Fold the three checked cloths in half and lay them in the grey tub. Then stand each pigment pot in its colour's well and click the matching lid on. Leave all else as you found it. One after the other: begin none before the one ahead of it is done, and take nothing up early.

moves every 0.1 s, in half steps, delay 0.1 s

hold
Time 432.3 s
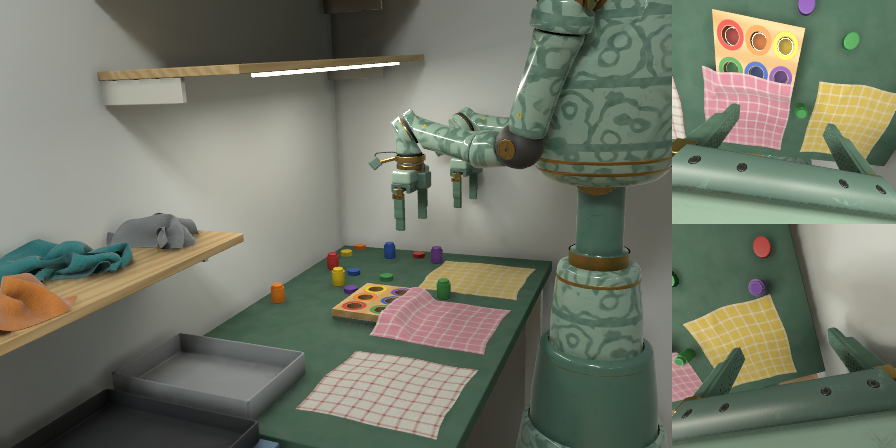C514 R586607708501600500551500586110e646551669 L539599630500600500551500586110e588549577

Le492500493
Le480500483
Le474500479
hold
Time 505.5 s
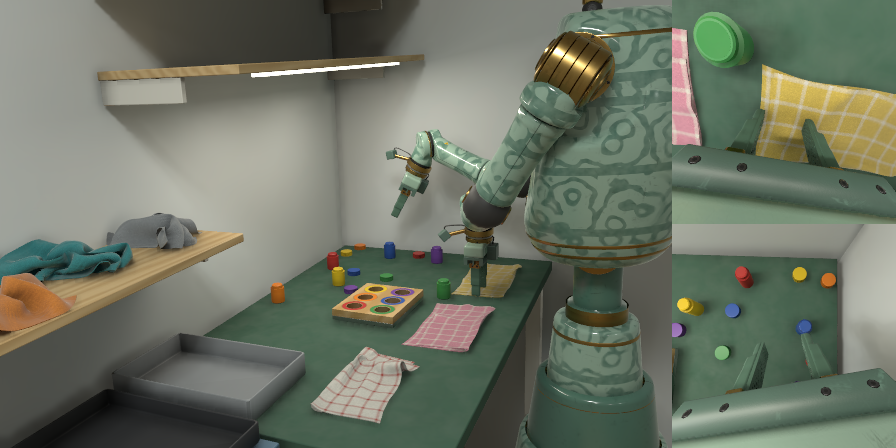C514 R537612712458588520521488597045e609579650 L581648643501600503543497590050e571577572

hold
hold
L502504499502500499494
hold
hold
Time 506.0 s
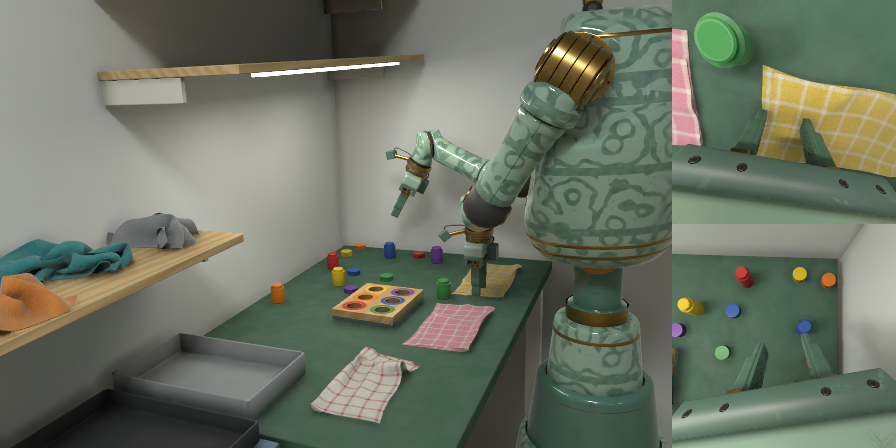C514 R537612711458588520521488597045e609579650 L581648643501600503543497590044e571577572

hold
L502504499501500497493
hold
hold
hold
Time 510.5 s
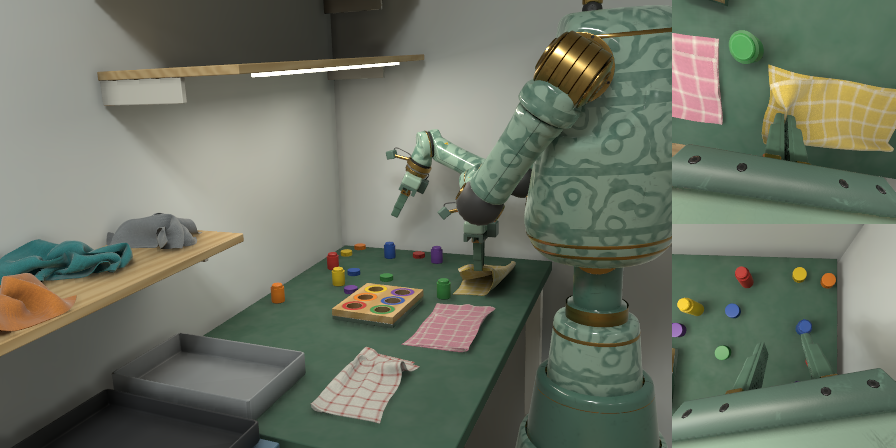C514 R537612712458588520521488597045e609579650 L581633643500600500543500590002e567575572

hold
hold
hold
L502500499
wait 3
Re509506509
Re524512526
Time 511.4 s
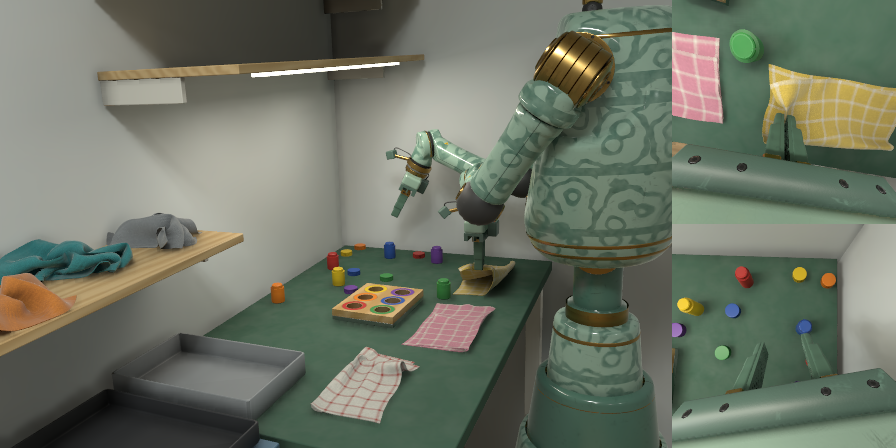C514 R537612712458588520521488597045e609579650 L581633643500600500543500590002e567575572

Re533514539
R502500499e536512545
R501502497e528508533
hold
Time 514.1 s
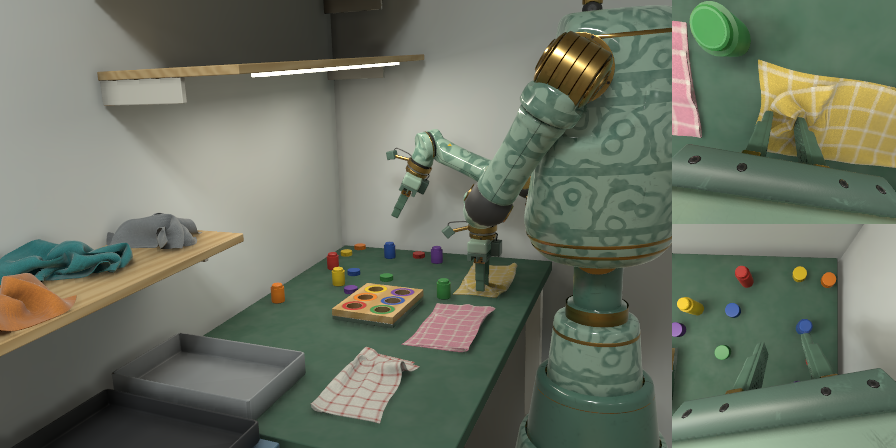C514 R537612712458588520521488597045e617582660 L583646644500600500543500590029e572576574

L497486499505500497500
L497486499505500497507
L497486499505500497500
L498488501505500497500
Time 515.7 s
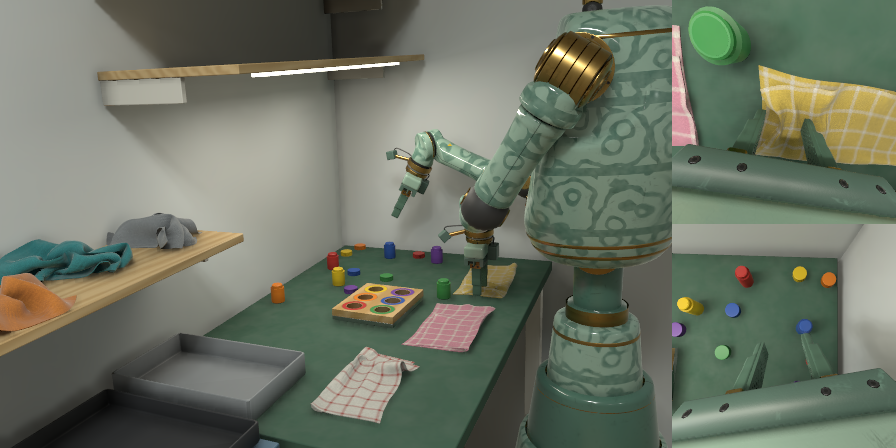C514 R537612712458588520521488597045e617582660 L582647644503600507543493590047e569577570

L500506500
hold
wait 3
L501506502504500498497
L502506504504500498492
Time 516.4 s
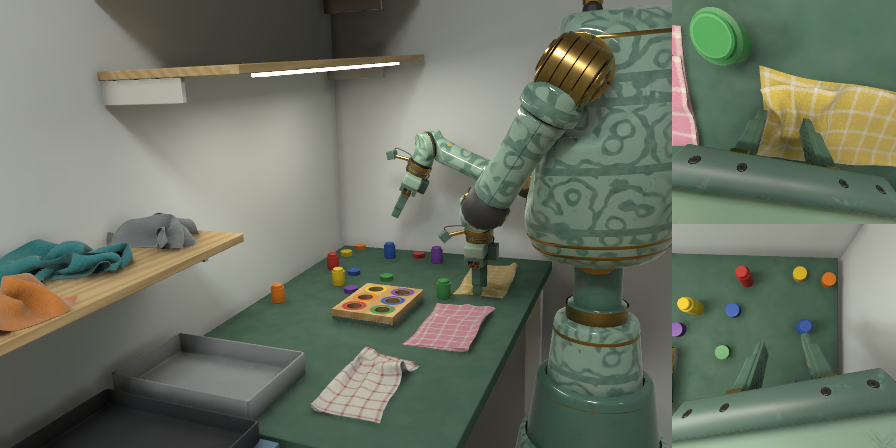C514 R537612711458588520521488597045e617582660 L582647644503600506543493590044e570577571

L503506505504500498500
L506506508505500497496
L507506510
L506506508505500497495
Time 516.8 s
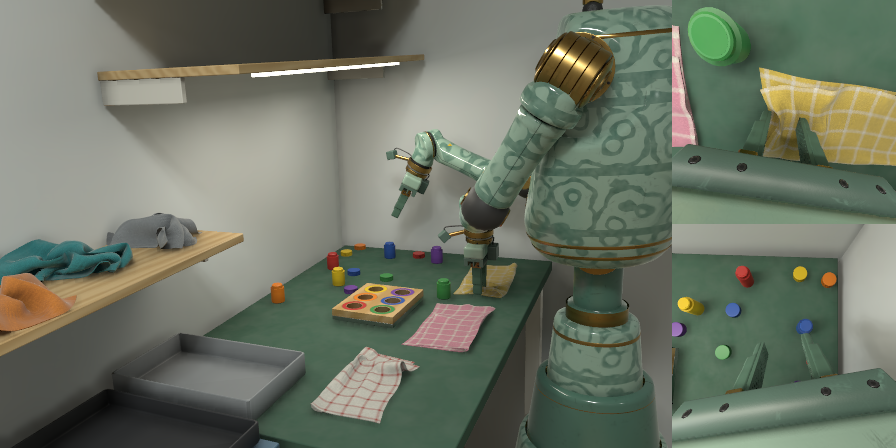C514 R537612711458588520521488597045e617582660 L582647644503600507543492590034e569577570

L506506508505500497500
L506506508505500497495
L506506508505500497500
L504506509505500497496
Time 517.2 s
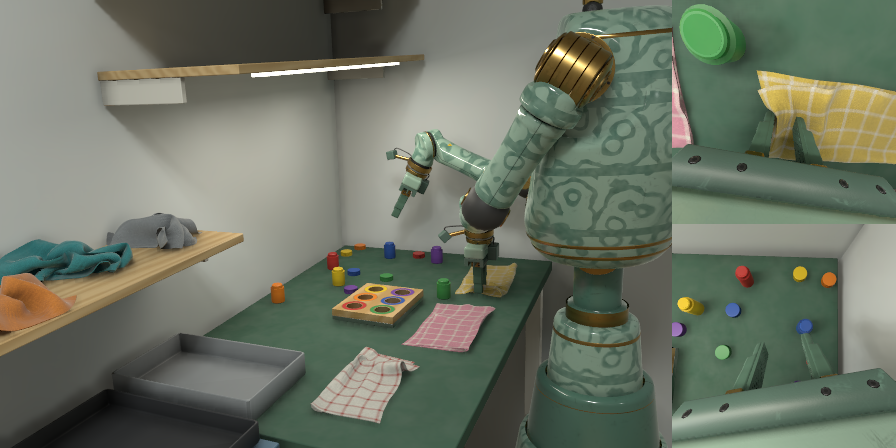C514 R537612711458588520521488597045e617582660 L582647645504600509543490590025e570577570

L504506509
L504506509505500497495
L506506508
L505506506504500498495
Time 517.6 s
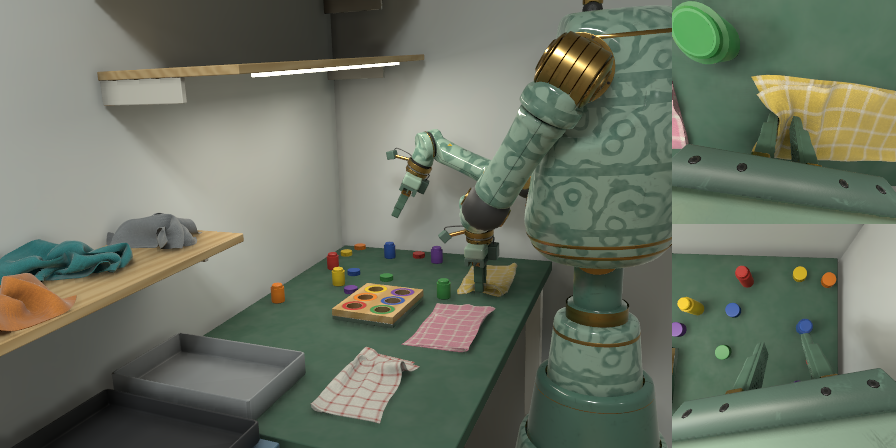C514 R537612711458588520521488597045e617582660 L583647646505599511543488590017e570577570

L506506508505500497500
L504506509505500497494
L504506509505500497494
L504506509505500497500
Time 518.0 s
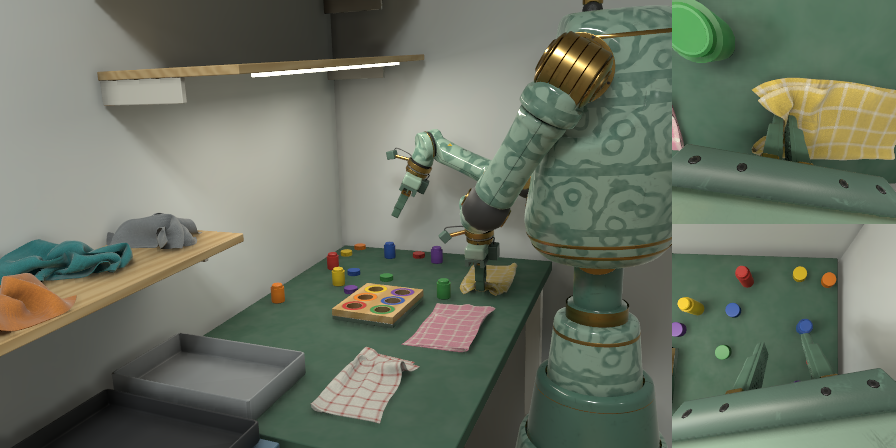C514 R537612711458588520521488597045e617582660 L583647647506599512543486589005e570578570

L506508508
hold
L505508506
hold
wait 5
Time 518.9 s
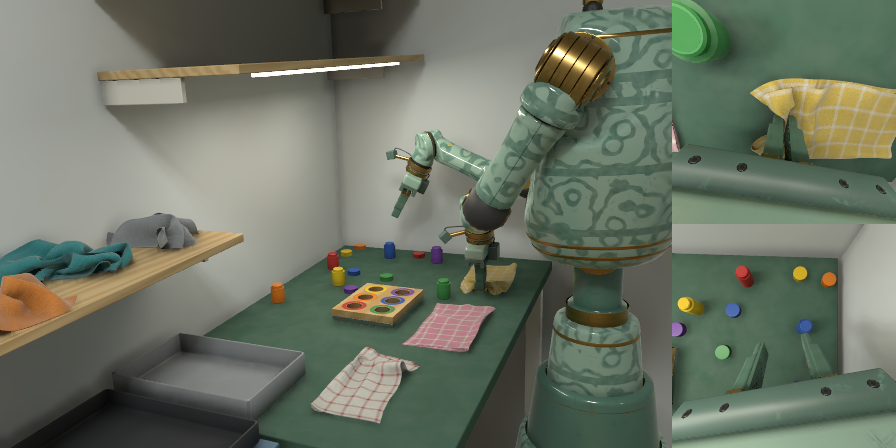C514 R537612711458588520521488597045e617582660 L583648648506599514543485589005e570578571

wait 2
L504502504
L504492503500500500500
L502476499496500502495
L497462495495500503500
L496456493495498503500
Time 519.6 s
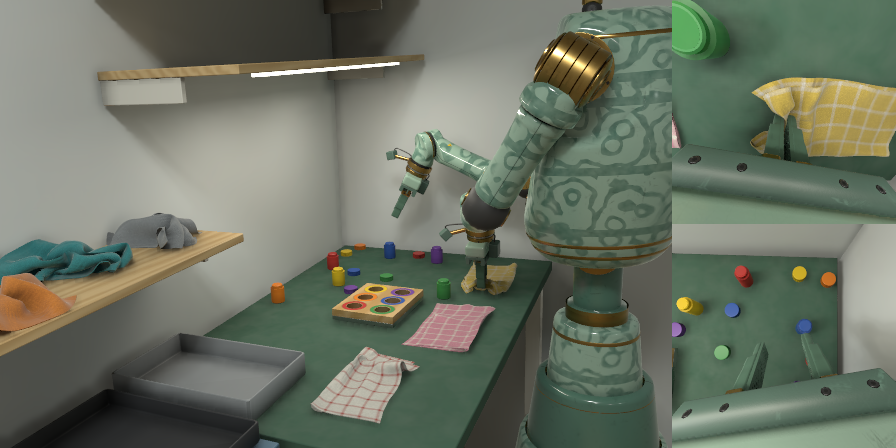C514 R537612712458588520521488597045e617582660 L584645648506599513543486589003e570577571

L496456493493498504500e485490505
L496456493491500504500
L496460493492500502500
L499470494494500501500
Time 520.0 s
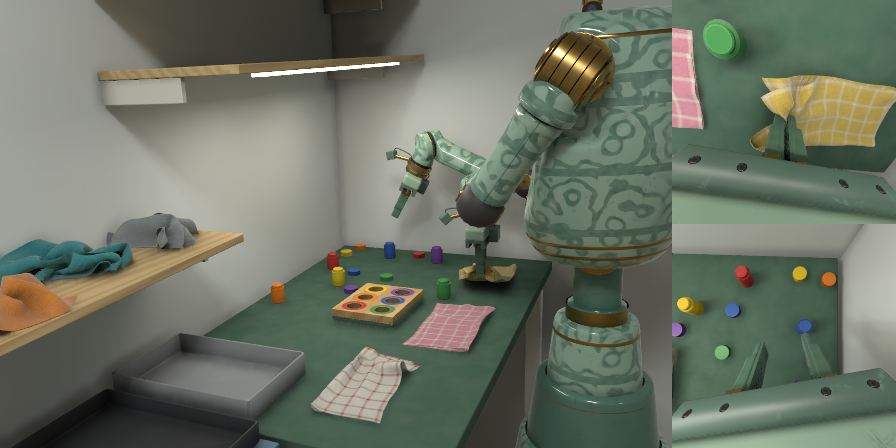C514 R537612712458588520521488597045e617583660 L583637646503600509543491590003e567576571

L500480496496500502500
L499490498
L500496500498500501500
hold
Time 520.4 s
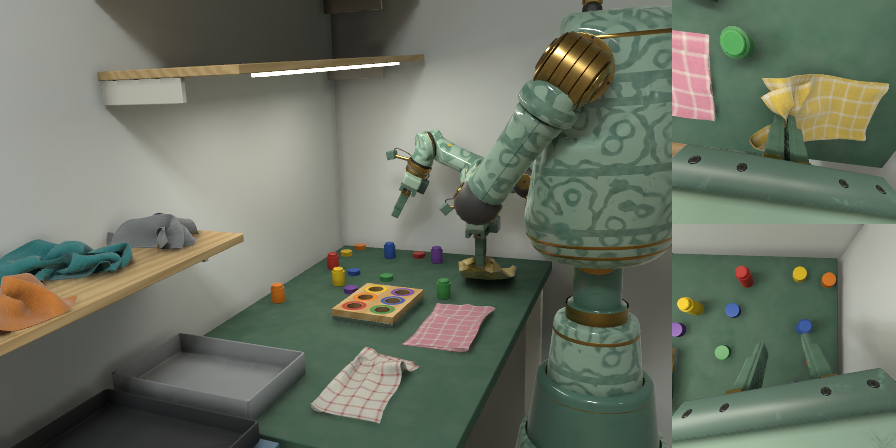C514 R537612712458588520521488597045e617583660 L582631645502600505543494590003e566575572

hold
L502490499
L502478499
L500460500
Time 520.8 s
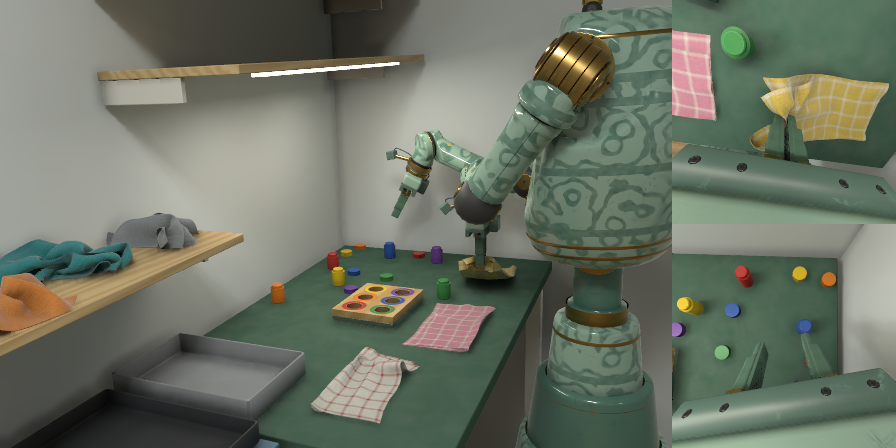C514 R537612712458588520521488597045e617583660 L583630645502600505543495590003e566575572

L499446498
L501436497501500497500
L501434497
L499434498
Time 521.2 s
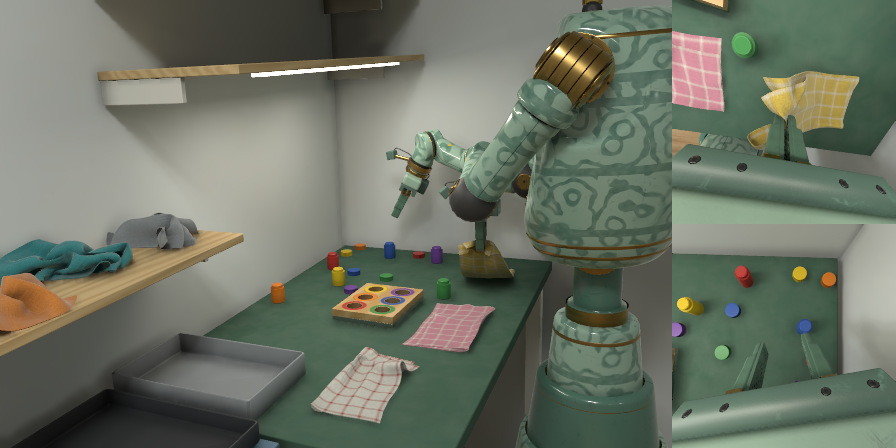C514 R537612712458588520521488597045e617583660 L583621645502600505543494590003e563573573

L499432498500500500500
L497432499504504500500
L496432502510506502500
L495432503513508503500
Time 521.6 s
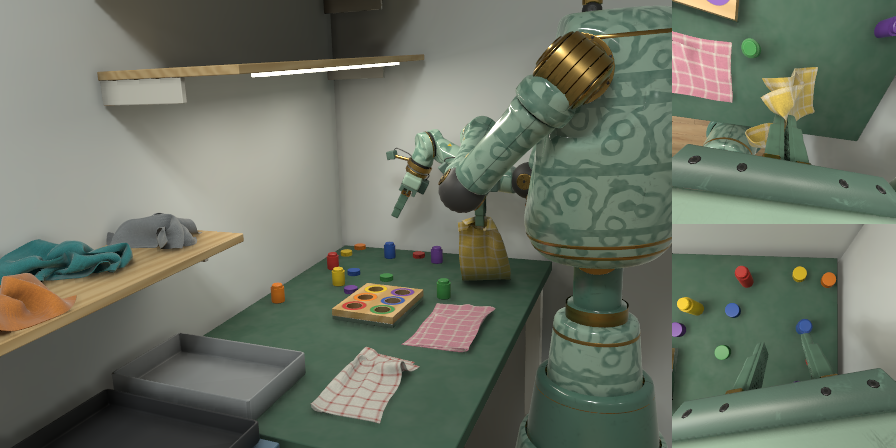C514 R537612712458588520521488597045e617583660 L582604645503600508544491589003e558568575

L495432503514508502500
L495432503513510500500e477478498
L494436501513510500500e479480499
L489442496514510502500e478482496
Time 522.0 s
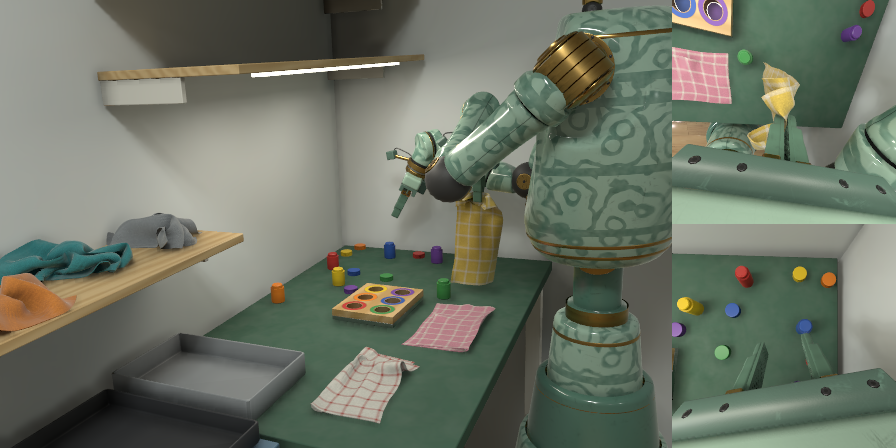C514 R537612712458588520521488597045e617582660 L581591646502598518549484586003e552563575

L483450493512510505500e475484490
L470464486505516511500
L460476478500524518500
L452486471496526520500
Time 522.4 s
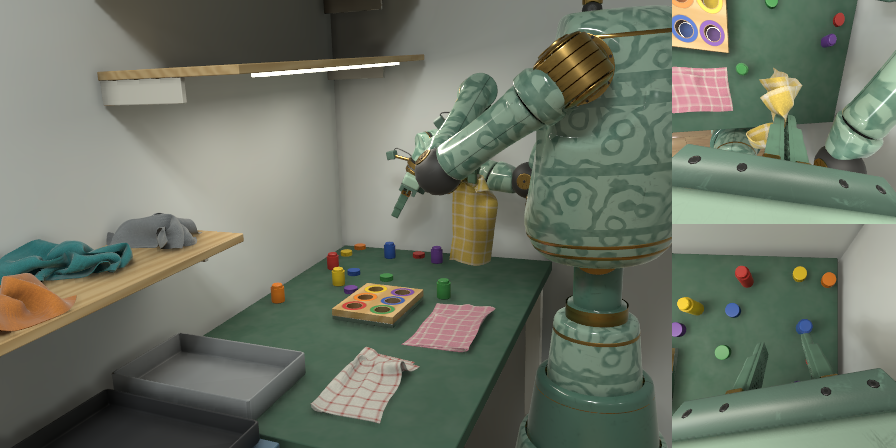C514 R537612712458588520521488597045e617582660 L578579645501596527557477579003e547559573

L446494469496526520500e461474466
L444496468497526521500
L444496465497526521500
L444496465496528522500
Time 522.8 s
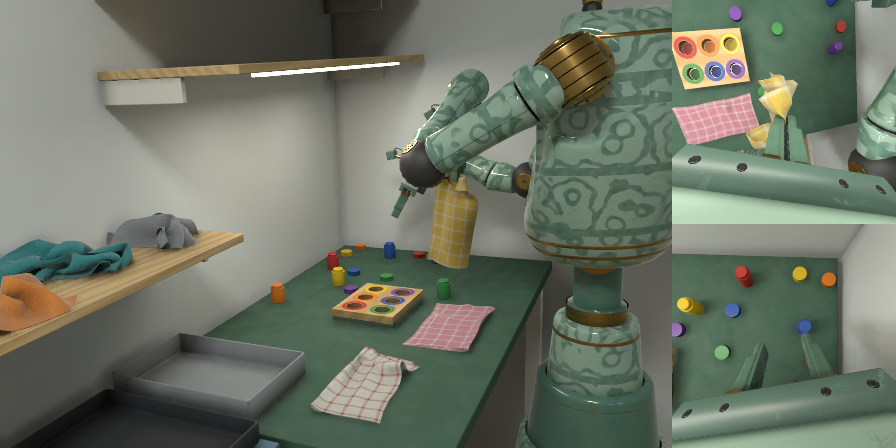C514 R537612712458588520521488597045e617582660 L567576638492596526574488567003e539554566

L445496467496526522500e474486457
L445494467497526521500e478488455
L445494467497526521500
L445496467497526521500
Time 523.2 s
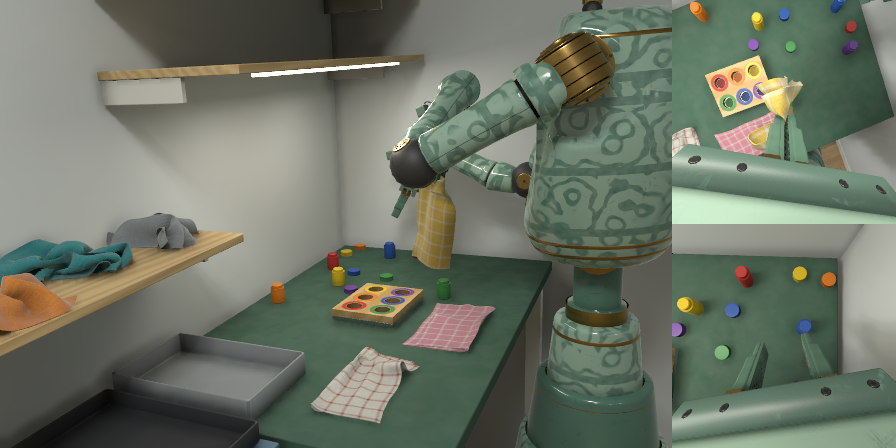C514 R537612712458588520521488597045e617582660 L554575631481594527587503550002e534552556

L445498467496526522500
L442498464493526521500e501516453
L441498463491526518500e503516453
L442500460488526517500
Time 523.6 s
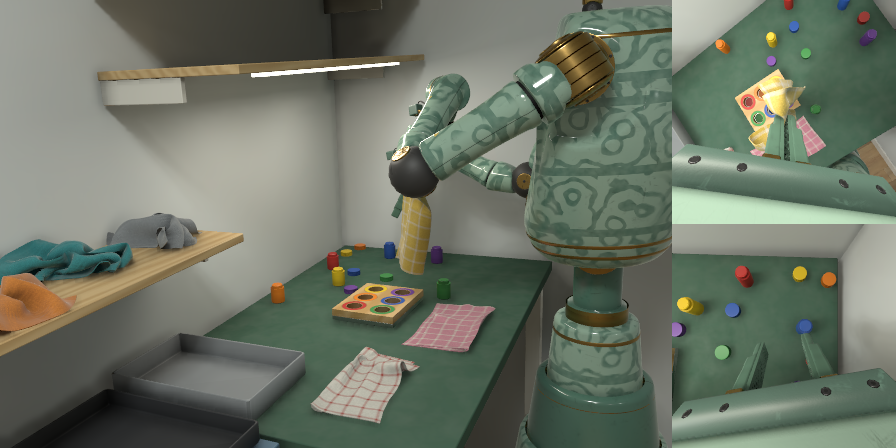C514 R537612712458588520521488597045e617582660 L540574623471591529593521529002e533555546

L441502458487526518500
L440502456485524519500
L442502455484524517500e505506457
L440502456484526517500
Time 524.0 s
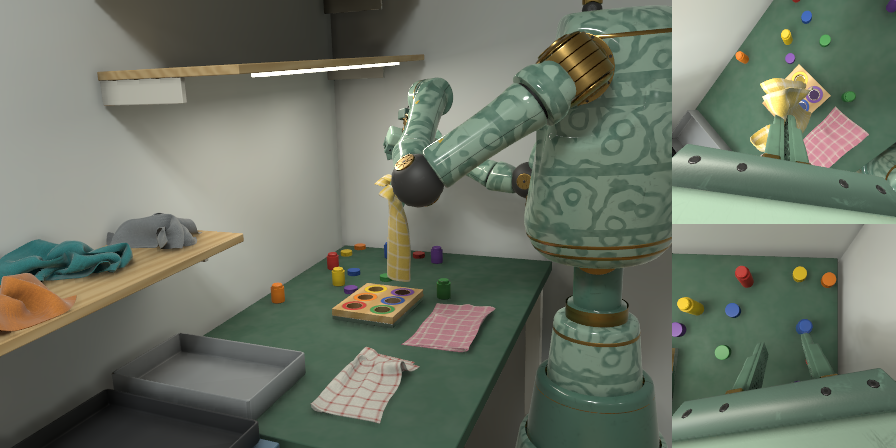C514 R537612712458588520521488597045e617582660 L527575613465590526594535507002e533556535

L440504456484526517500
L441504458487526518500
L441502458487526518500
L443502457486524516500
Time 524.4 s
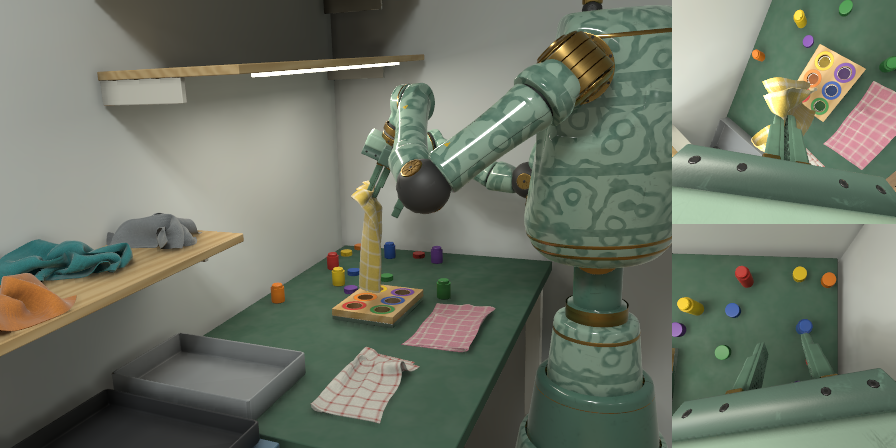C514 R537612712458588520521488597045e617582660 L515575605459588524589544487002e535557525

L447500462486522516500
L460500473490518512500
L475500481495512507500
hold
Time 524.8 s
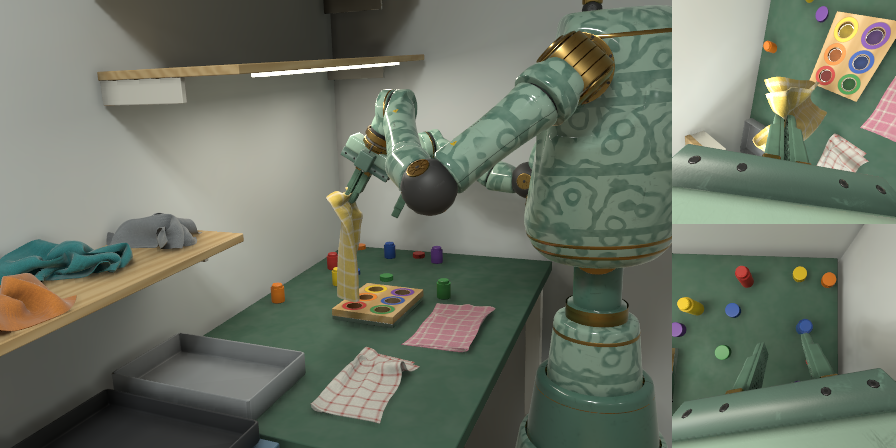C514 R537612712458588520521488597045e617582660 L503576596453586522579552468003e536556517

L498498496499502503500
hold
hold
hold
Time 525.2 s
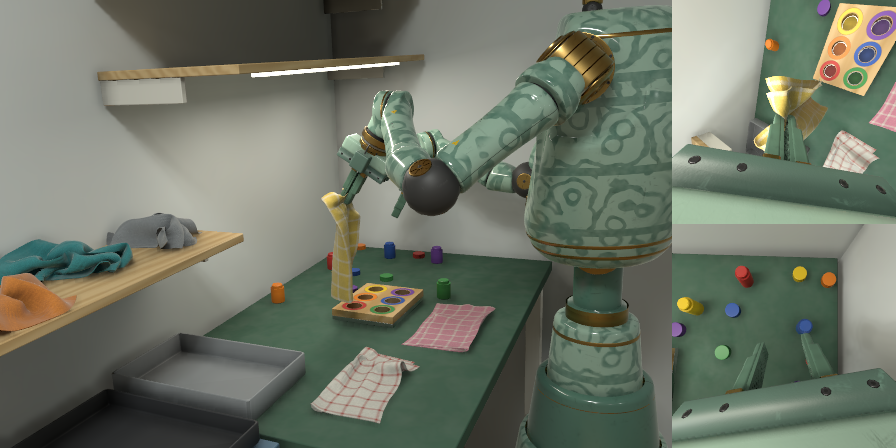C514 R537612712458588520521488597045e617582660 L501576594452585523576553463003e536555515

hold
hold
hold
hold
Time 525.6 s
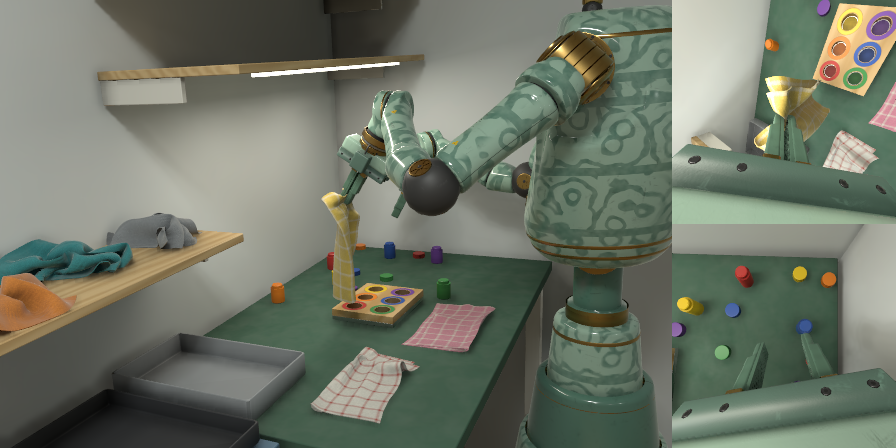C514 R537612712458588520521488597045e617582660 L501576594452585523576553464003e536555515

hold
hold
hold
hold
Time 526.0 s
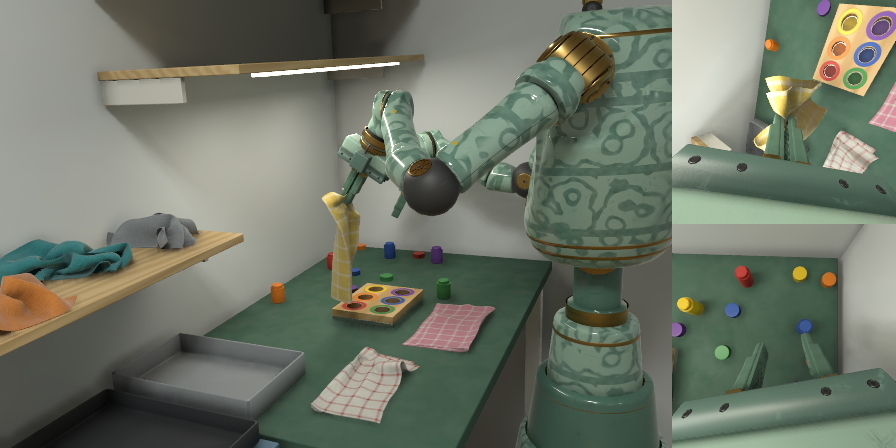C514 R537612712458588520521488597045e617582660 L501576595452585523577553464003e536555515

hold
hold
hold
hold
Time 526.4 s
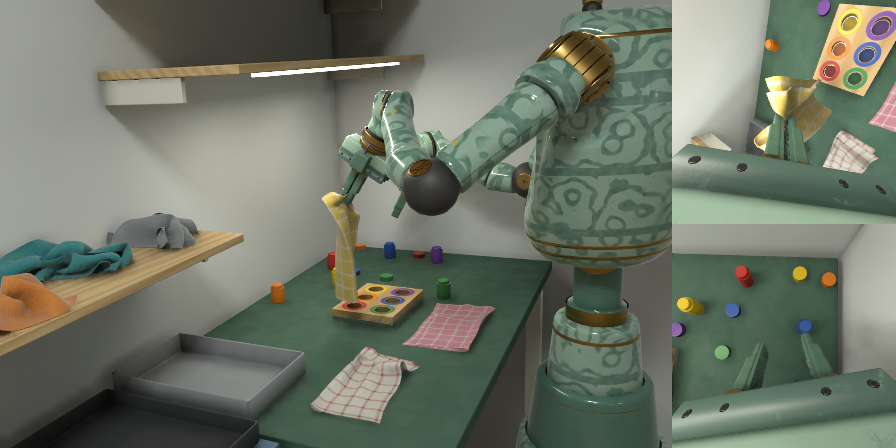C514 R537612712458588520521488597045e617582660 L501576595452585523577553464003e536555515

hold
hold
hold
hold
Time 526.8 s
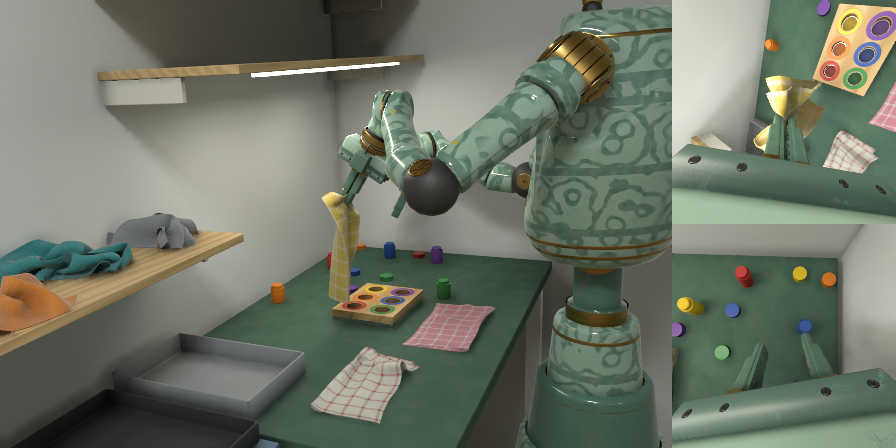C514 R537612712458588520521488597045e617582660 L501576595452585523577553464003e536555515

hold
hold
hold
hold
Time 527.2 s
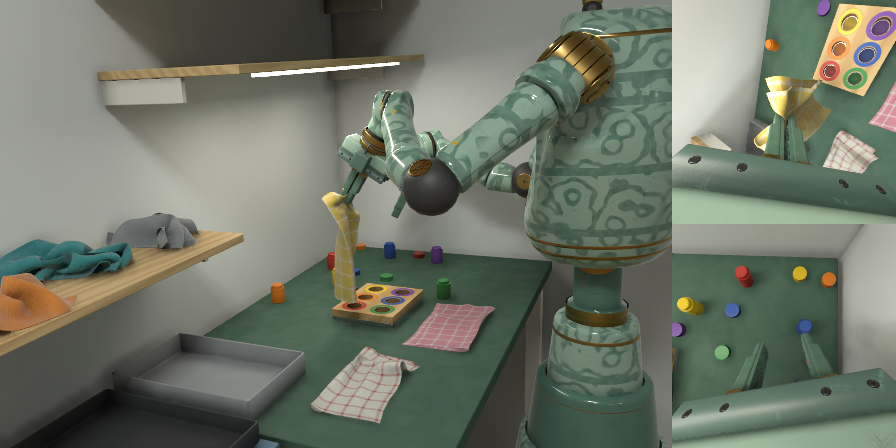C514 R537612712458588520521488597045e617582660 L501576595452585523577553464003e536555515

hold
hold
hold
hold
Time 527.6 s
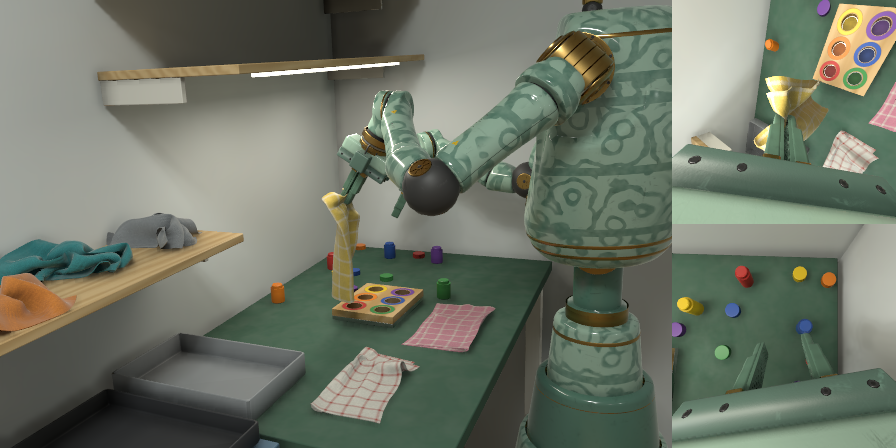C514 R537612712458588520521488597045e617582660 L501576595452585523577553464003e536555515

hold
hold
B500503500
B500509500
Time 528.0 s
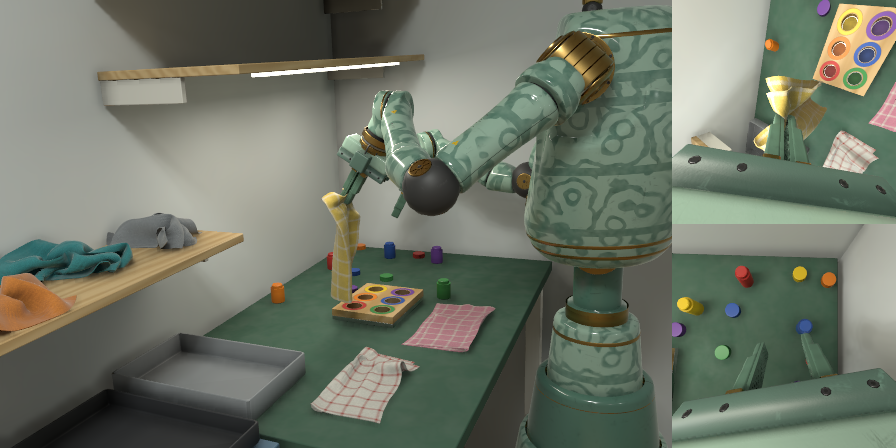C514 R537612712458588520521488597045e617582660 L501576595452585523577553464003e536555515

B500517500
B500525500
B500532500
B500538499
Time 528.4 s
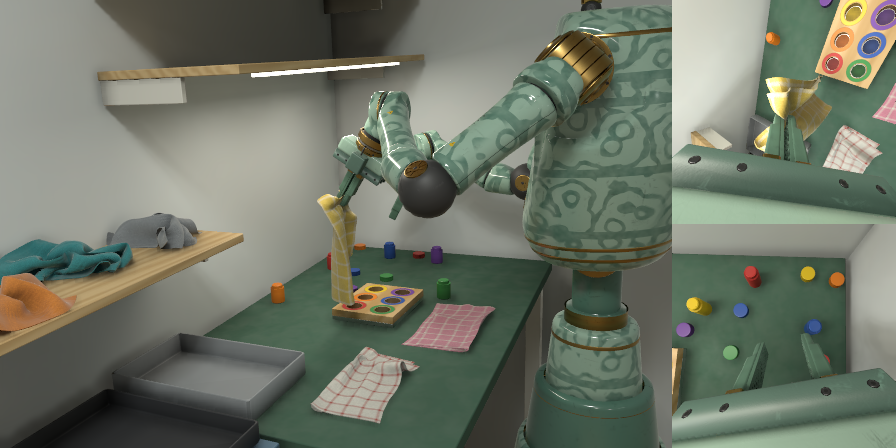C514 R534612705458588520521488597045e614582653 L498576588452585523576553463003e533555509

B500544499
B500548500
B500551500
B500553499
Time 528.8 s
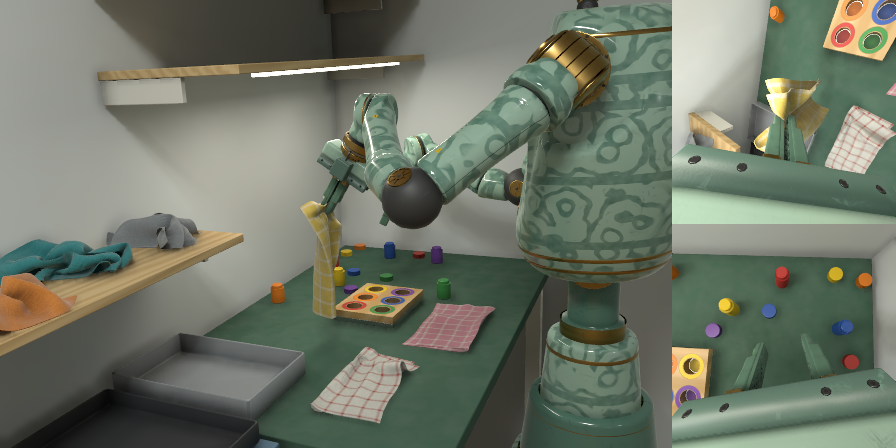C514 R526612689458588520521488597045e606582636 L490576572452585523576553463003e525555492

B500555499
B500553500
B500551500
B500549500
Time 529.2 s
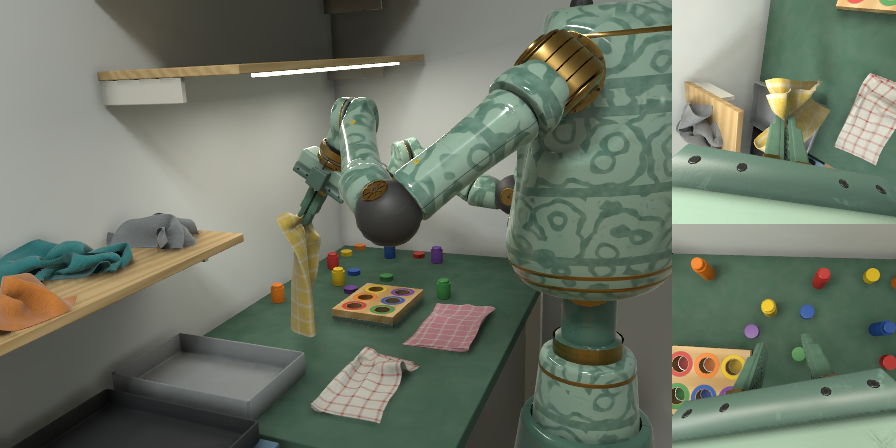C514 R516612667458588520521488597045e596582615 L479576550452585523576553463003e515555471

B500545500
B500540499
B500534499
B500527500
